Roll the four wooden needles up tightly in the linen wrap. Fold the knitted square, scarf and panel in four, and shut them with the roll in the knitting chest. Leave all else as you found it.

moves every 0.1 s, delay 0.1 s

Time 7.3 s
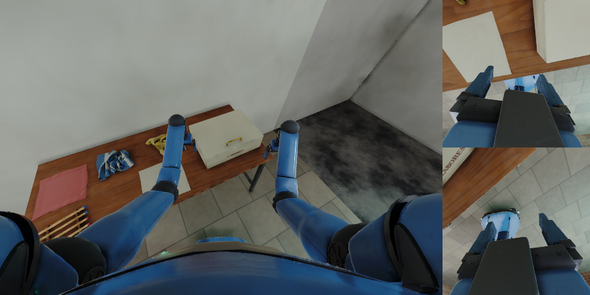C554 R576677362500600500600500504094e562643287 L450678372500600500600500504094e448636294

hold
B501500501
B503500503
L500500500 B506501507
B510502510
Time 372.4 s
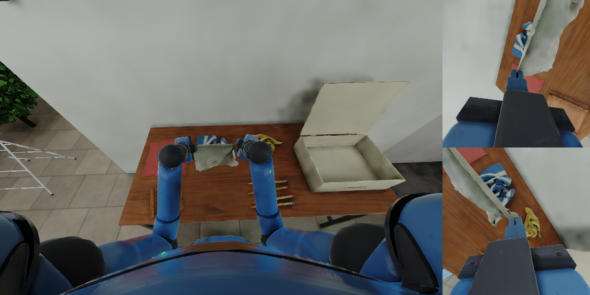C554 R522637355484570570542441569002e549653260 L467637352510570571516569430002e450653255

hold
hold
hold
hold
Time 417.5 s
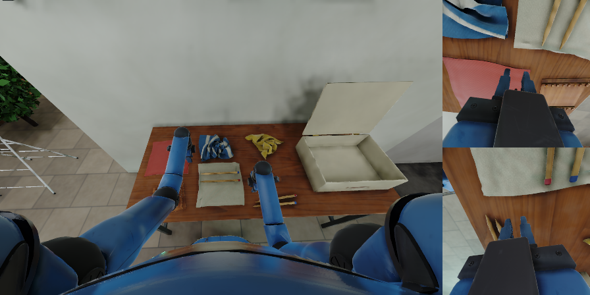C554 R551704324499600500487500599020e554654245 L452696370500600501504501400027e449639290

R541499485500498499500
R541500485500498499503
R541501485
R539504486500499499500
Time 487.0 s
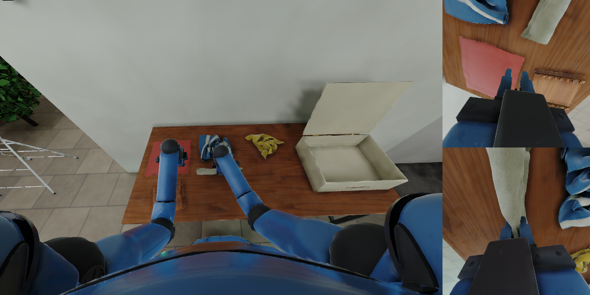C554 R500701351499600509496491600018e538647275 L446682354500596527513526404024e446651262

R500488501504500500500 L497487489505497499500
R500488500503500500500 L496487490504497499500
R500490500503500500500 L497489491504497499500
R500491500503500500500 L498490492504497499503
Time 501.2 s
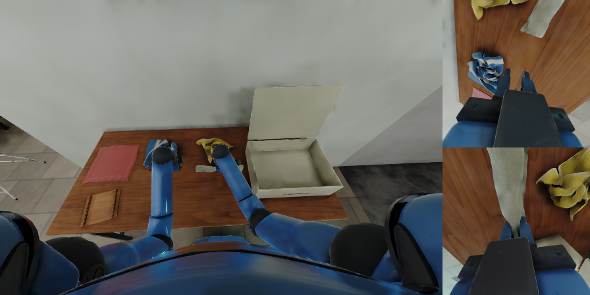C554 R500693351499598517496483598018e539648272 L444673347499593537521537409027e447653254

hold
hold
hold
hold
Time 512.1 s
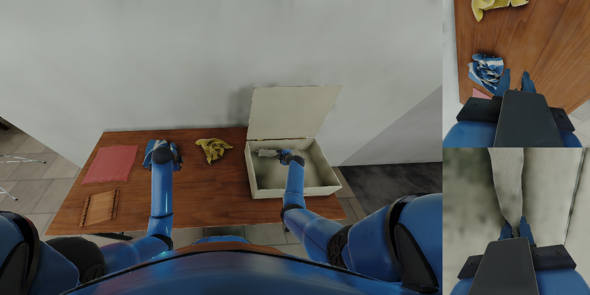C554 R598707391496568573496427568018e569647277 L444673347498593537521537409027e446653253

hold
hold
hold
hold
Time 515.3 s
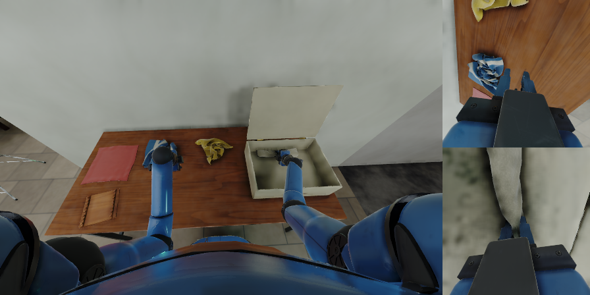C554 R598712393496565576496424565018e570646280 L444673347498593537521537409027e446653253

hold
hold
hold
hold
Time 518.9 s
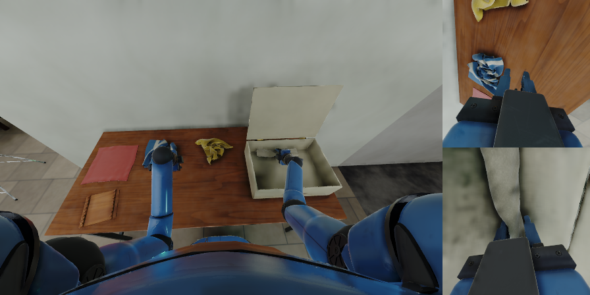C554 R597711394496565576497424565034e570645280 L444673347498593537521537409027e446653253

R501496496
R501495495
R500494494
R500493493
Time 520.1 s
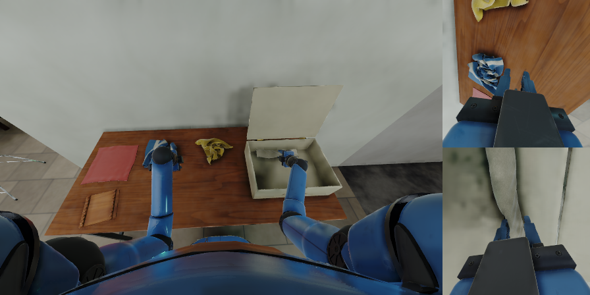C554 R598702385496565576497424565034e566650268 L444673347498593537521537409027e446653253

R500490492
R500488494
R501484493
R500479491499500500500
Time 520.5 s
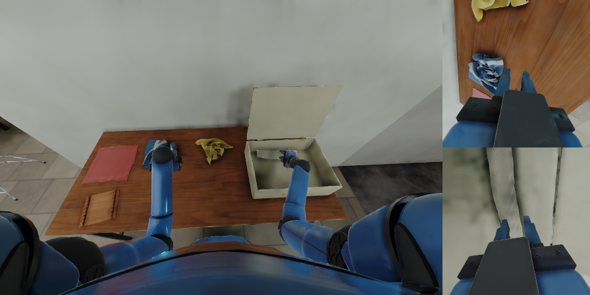C554 R598697381496565576497424565034e565651265 L444673347498593537521537409027e446653253

R497476487497500500500
R494476484496499500500
R490477483494499500500
R486479482492500500500
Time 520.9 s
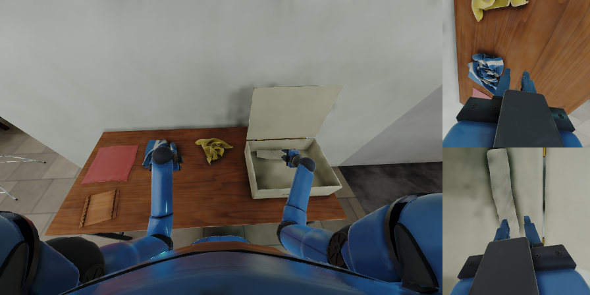C554 R596687375496569573496427568034e563652261 L444673347498593537521537409027e446653253

R484480482490500500500
R482482482489500500500
R482482481489500500500
R482482481489499500500
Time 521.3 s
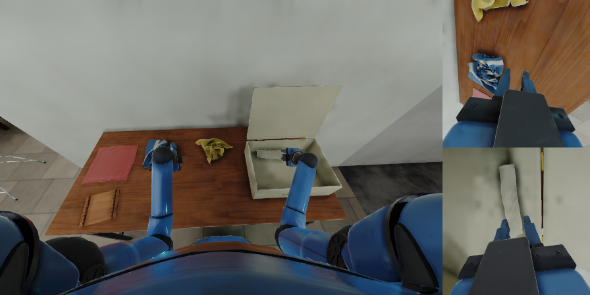C554 R589679367496578562496438578034e561653259 L444673347498593537521537409027e446653253

R484483483490499500500
R486485485491500500500
R488489488492500500500
R491492492494499500500
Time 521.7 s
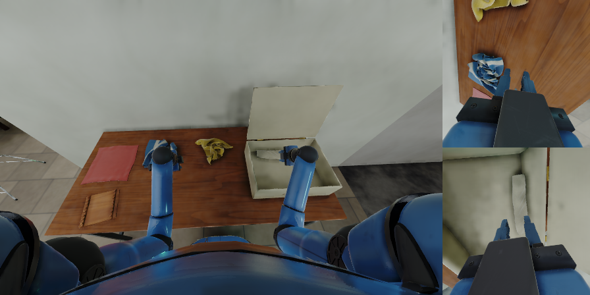C554 R584672360497586551496448586034e560653261 L444673347498593537521537409027e446653253

R496496496
R499498499
hold
hold
hold
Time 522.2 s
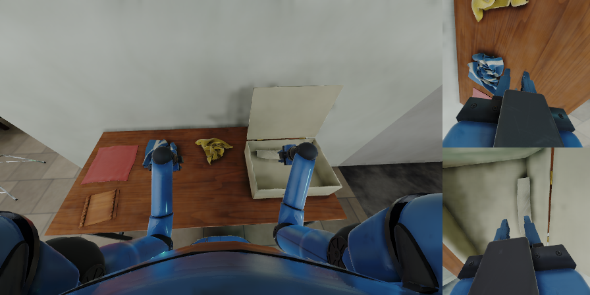C554 R581670358496588547495453588034e560652262 L444673347498593537521537409027e446653253

hold
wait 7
R504502503499499499500
R510505507498497499500
R516508511496495498500
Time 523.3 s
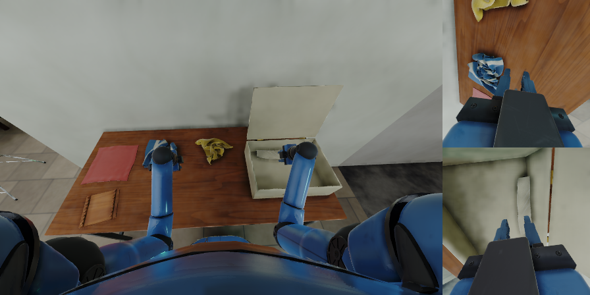C554 R583671360496589546493454589034e562652264 L444673347499593537521537409027e446653254

R520510514495494498500
R524511517494493497500
R526512518493492497500
R527512519493491497500
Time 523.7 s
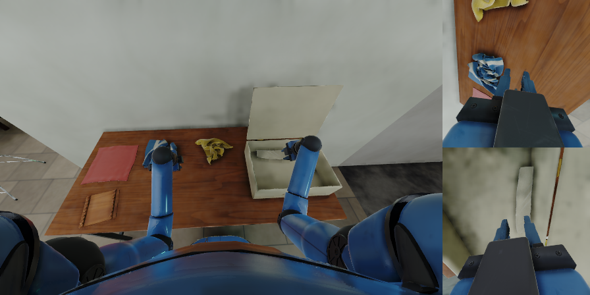C554 R592675366495592538483462591034e565649272 L444673347498593537521537409027e446653253

R527512519494491496500
R527512518494492496500
R527512518493492497500
R527512519493492497500
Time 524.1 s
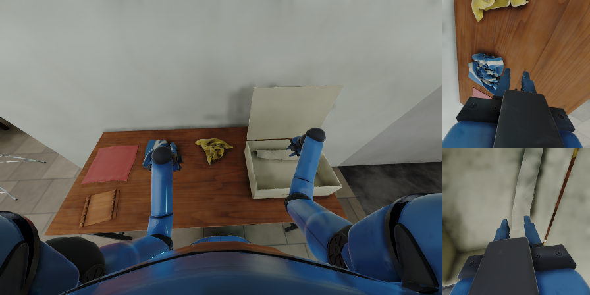C554 R605682375495596526468474591034e575640289 L444673347498593537521537409027e446653253

R527512519494492496500
R525511517495492496500
R522509515495493497500
R518507512496495498500
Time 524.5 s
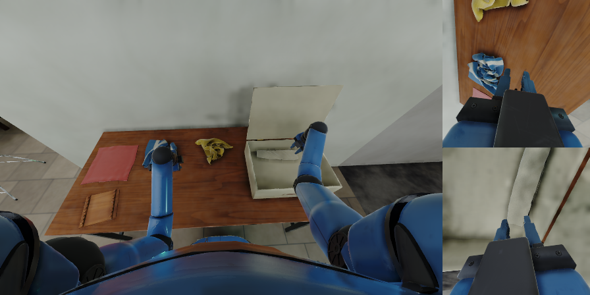C554 R616687383497599516456484588034e583628301 L443673347498593537521537409027e446653253

R512505508498497498500
R506502504499498499500
hold
hold
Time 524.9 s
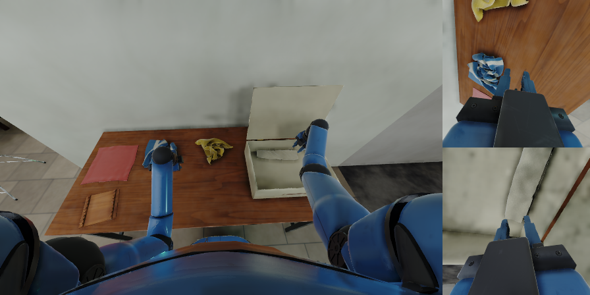C554 R620689385498599514453487587034e585622306 L443673347498593537521537409027e446653253

hold
hold
R499499500500503500503
R497499499501506501507
R496498498501510502500
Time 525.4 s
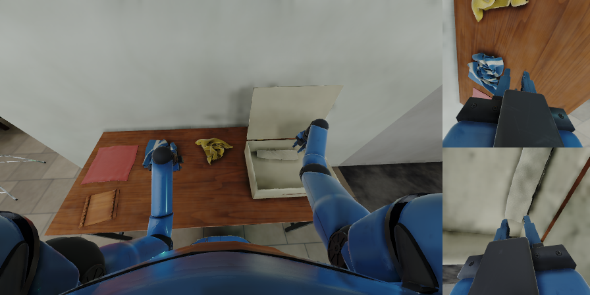C554 R619688385498599514455487588034e585623305 L443673347498593537521537409027e446653253

R495497497501513503512
R494496497502515504500
R493497497502516504506
R493497497502517504500
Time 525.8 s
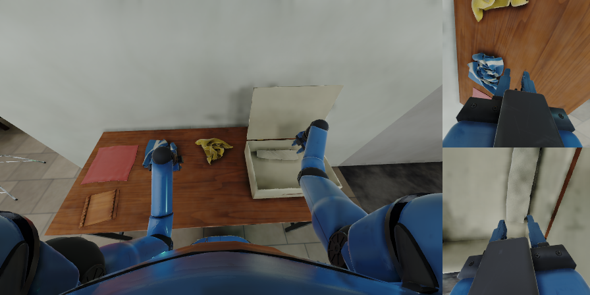C554 R617687384496598517475483595051e583627302 L444673347498593537521537409027e446653253

R493497497502517504505
R493497497502517504500
R493496497502517504505
R494496497502517504500
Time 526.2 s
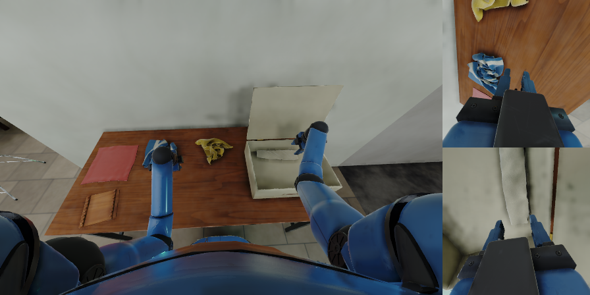C554 R614686383496598521502479598062e581631298 L444673347498593537521537409027e446653253

R494497497502516504506
R494497497502516504500
R493497497502517504505
R493496497502517504500
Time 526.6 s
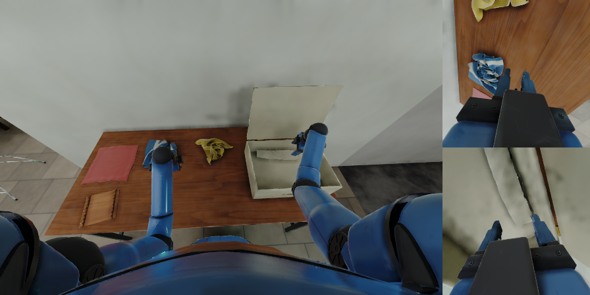C554 R611684382496597526528477593073e579635294 L444673347498593537521537409027e446653253

R494497497502517504505
R494497497502517505500
R494498497502516505503
R493500500502516505500
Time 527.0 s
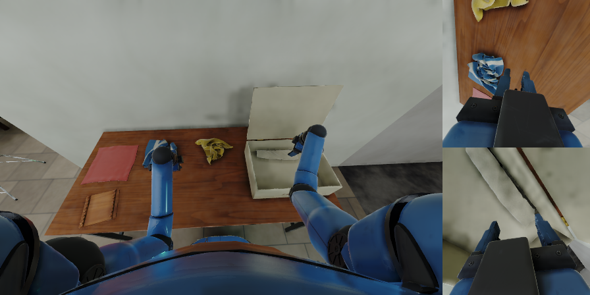C554 R608683380497595530553477582081e576638291 L444673347498593537521537409027e446653253

R493502502502516505500
R492505503502516506500
R492507505502516506503
R492507506501516506500
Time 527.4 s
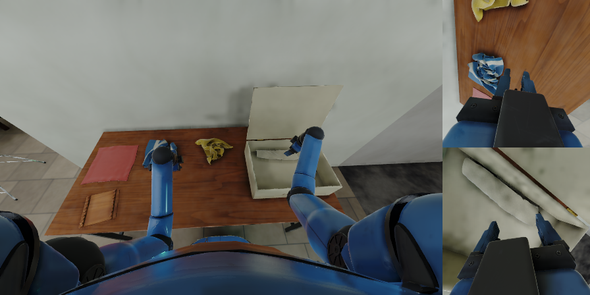C554 R605685381496594533573480565084e575640289 L444673347498593537521537409027e446653253

R493507505501516507500
R493507505502516507500
R492508505502516506503
R492508505502516506500
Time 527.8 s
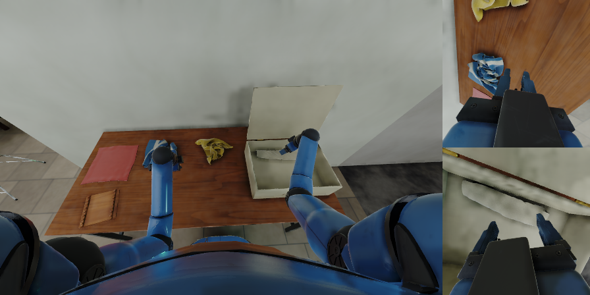C554 R602688384496593536588487545087e573640289 L444673347498593537521537409027e446653253

R492507506502516506500
R492507506502516507500
R493508506502516507503
R493514509502515506500
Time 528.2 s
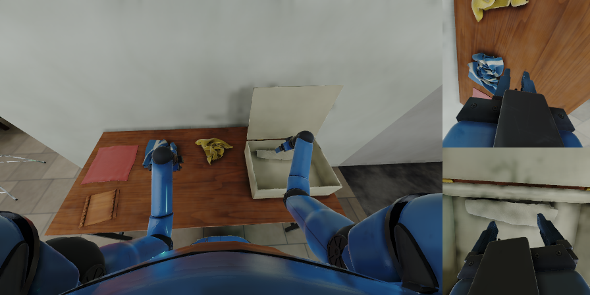C554 R598691386496592540598495521090e572641289 L444673347498593537521537409027e446653253

R494521512502513505500
R496525514501508503500
R498525514
R499520512
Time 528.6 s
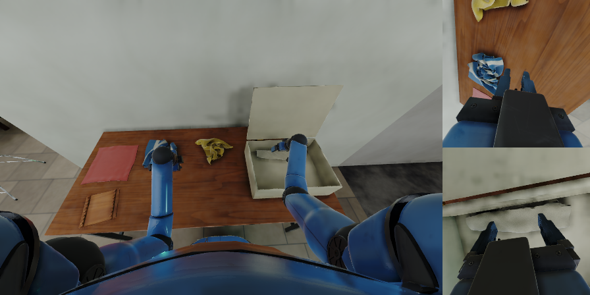C554 R596701392497591542600501505090e572638293 L444673347498593537521537409027e446653253

R499514508
R500507503
R500502500
R500499500
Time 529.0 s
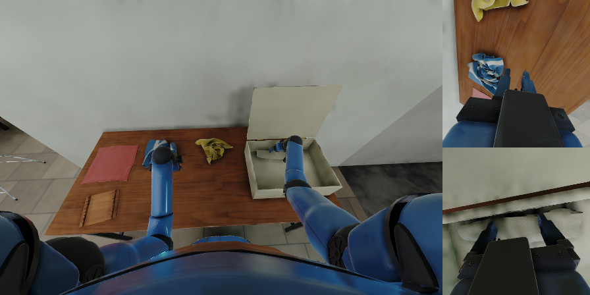C554 R596707395497591542600501506090e572635296 L444673347498593537521537409027e446653253

hold
hold
hold
hold
hold
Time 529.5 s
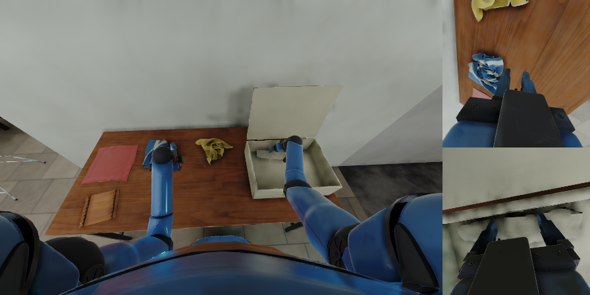C554 R596706395497591542600501506090e572635296 L444673347498593537521537409027e446653253

R500500500
R500501500
R500502500
R500503500
R500503500
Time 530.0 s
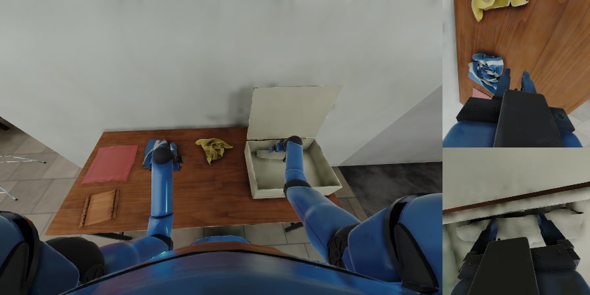C554 R596707395497591542600501506090e573635297 L444673347498593537521537409027e446653253

R500502500
R500502500
hold
R500502500
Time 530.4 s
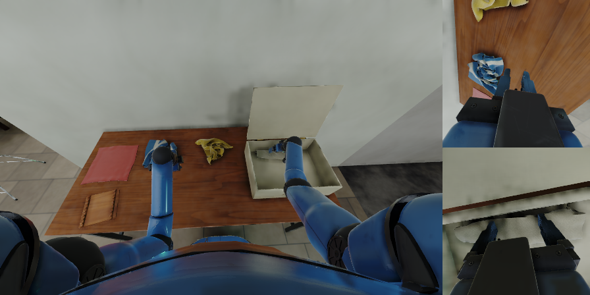C554 R596708395497591542600501506090e573635297 L444673347498593537521537409027e446653253

R500502500
R500502499
R500502498499500500500
R500502496497500500500
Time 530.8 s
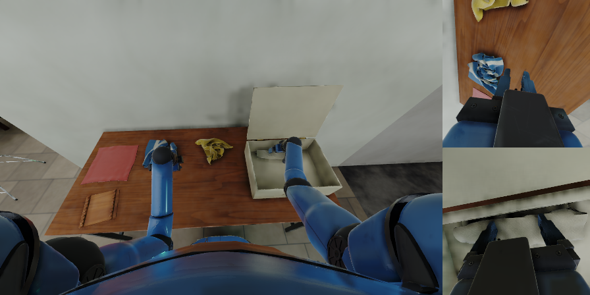C554 R596710395497591542600501506090e573635297 L444673347498593537521537409027e446653253

R500501495497500500500
R500502495497500500500
R500502494496500499500
R500501493495500499500
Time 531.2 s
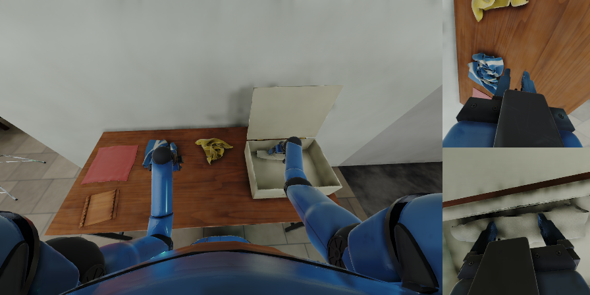C554 R596710393497593537600501505090e573634298 L444673347498593537521537409027e446653253

R500502493495500500500
R501502493496500500500
R501501493496500500500
R500501493495500500500
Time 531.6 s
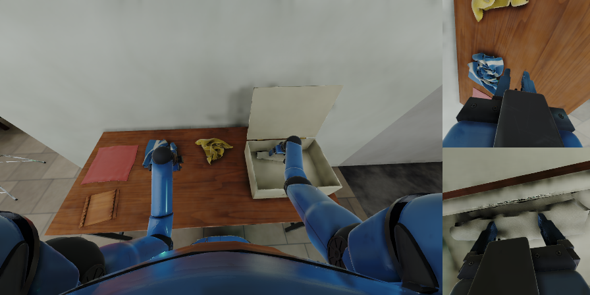C554 R596711390497595531600501505090e573634299 L444673347498593537521537409027e446653253

R500501493495500500500
R500501492495500500500
R501501492495500499500
R501501493495499499500
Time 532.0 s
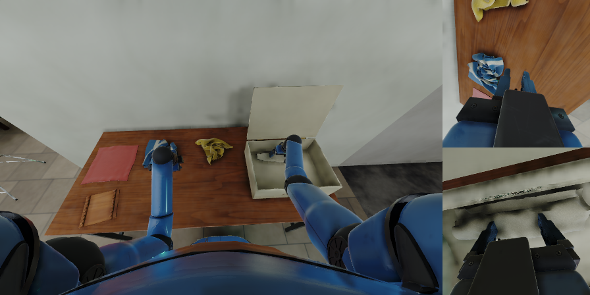C554 R596711387498597524600501505090e573633300 L444673347498593537521537409027e446653253

R500501493496499500500
R500501492496500500500
R501500492495500499500
R501500493495500499500
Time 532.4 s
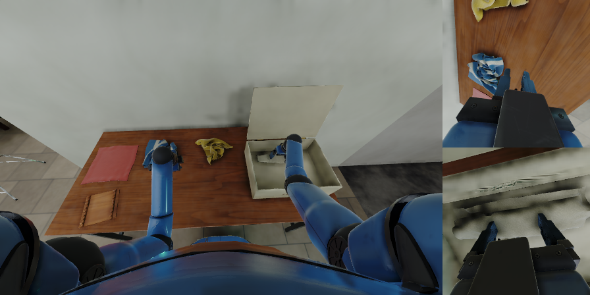C554 R596711384498598517600501506090e573632300 L444673347498593537521537409027e446653253

R501501494495500499500
R500501494496500500500
R500500494496500500500
R501500494
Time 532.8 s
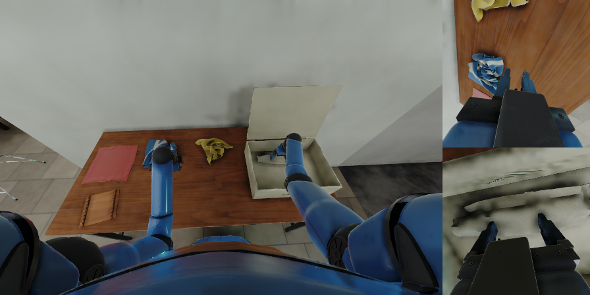C554 R597711381498599511600501505090e574631301 L444673347498593537521537409027e446653253

R500500496498500499500
hold
R500500499499500500500
hold
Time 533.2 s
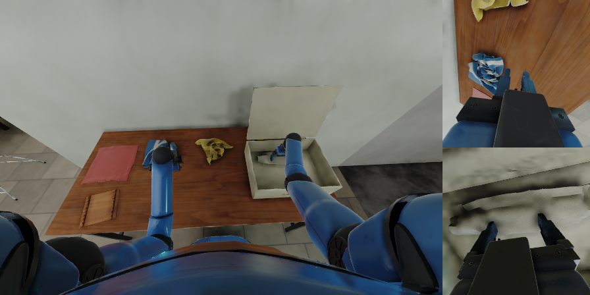C554 R597711380499600509600501505090e573631301 L444673347498593537521537409027e446653253

hold
hold
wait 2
R500501500
hold
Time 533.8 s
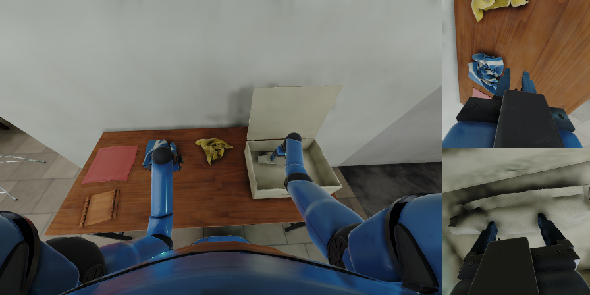C554 R597711380499600509600501505090e573631302 L444673347498593537521537409027e446653253

R500501500
R500501499
R500501498
R500501496
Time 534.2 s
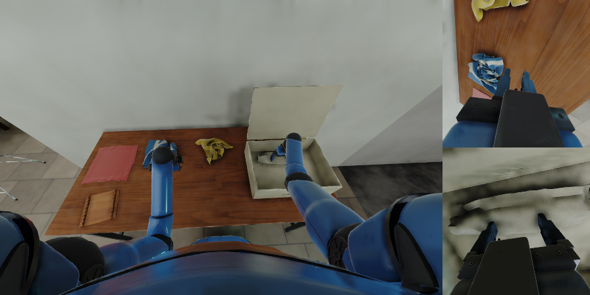C554 R597711380499600509600501505090e573631301 L444673347498593537521537409027e446653253

R501501494
R501502493
R500501493
R500502492
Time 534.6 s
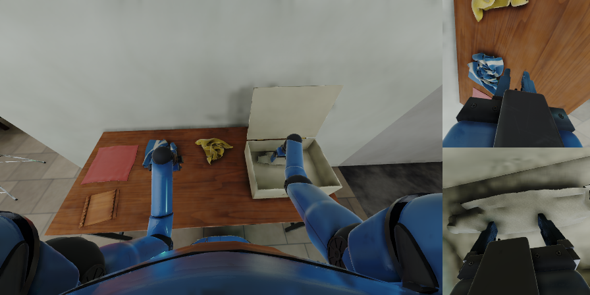C554 R597711378499600509600501505090e573634298 L444673347498593537521537409027e446653253

R501502492
R501501492
R500502492
R500502493
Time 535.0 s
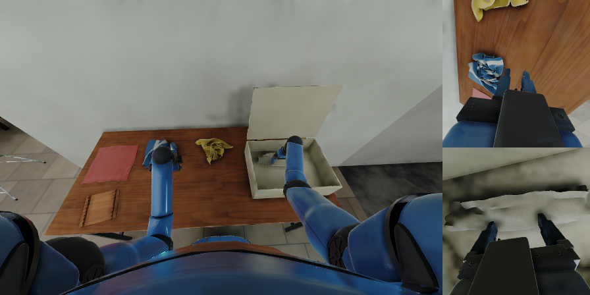C554 R597712374499600509600501505090e572637295 L444673347498593537521537409027e446653253

R500501493
R500501493
R500502494
R500502495
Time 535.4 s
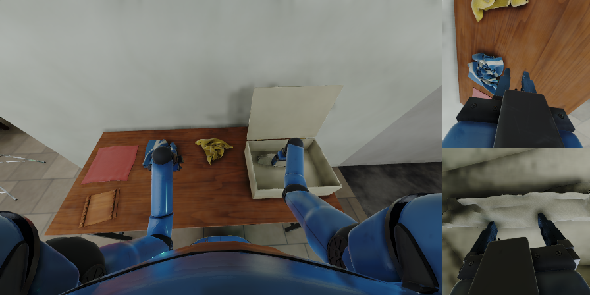C554 R597712371499600509600500505090e571639292 L444673347498593537521537409027e446653253

R500501496
R500501497
hold
hold
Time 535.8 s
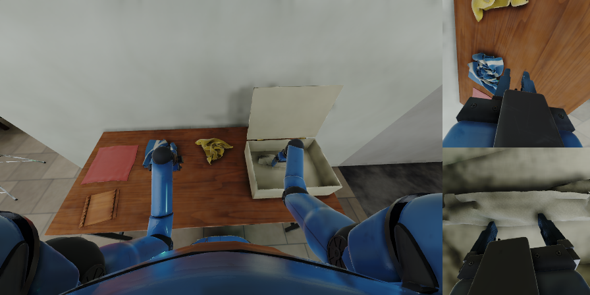C554 R597712370499600509600500505090e571640291 L444673347498593537521537409027e446653253

hold
hold
hold
hold
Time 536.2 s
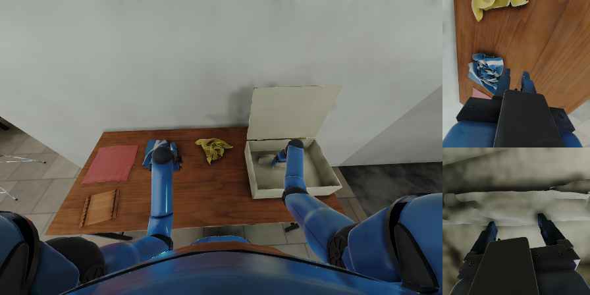C554 R597712370499600509600500505090e571640291 L444673347498593537521537409027e446653253

R500496500
R500492500
R500487500
R500483500
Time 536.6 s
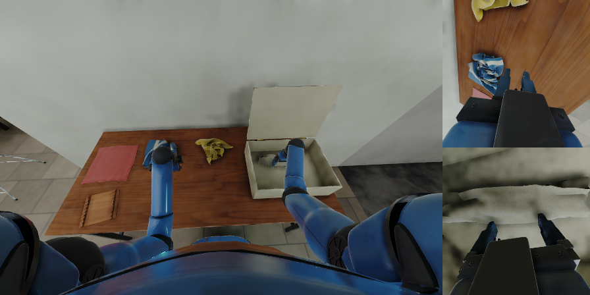C554 R597710370499600509600501505090e571640290 L443673347498593537521537409027e446653253

R500482505499500500500
R500484510498500500500
R500491514497500500500
R499497516497500500500
